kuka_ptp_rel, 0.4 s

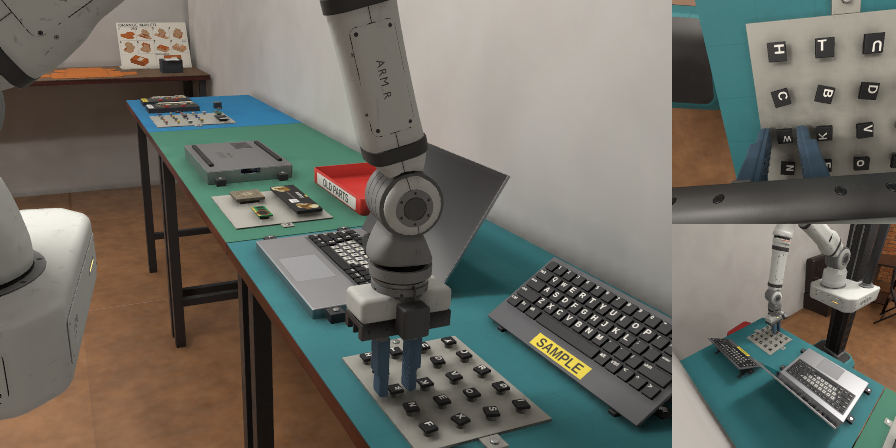R joints 2 48 118 -1 15 81, 510 -15 824, -1 -1 -100, 99 15 -1, 26. Torso joints 583. Base. Camera 275 -680 1256, 22 92 -32, 97 -23 1

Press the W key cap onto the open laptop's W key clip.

PTP_REL {A1 0.00, A2 0.10, A3 -0.12, A4 -0.01, A5 0.05, A6 0.02}
GRIP(20.6)
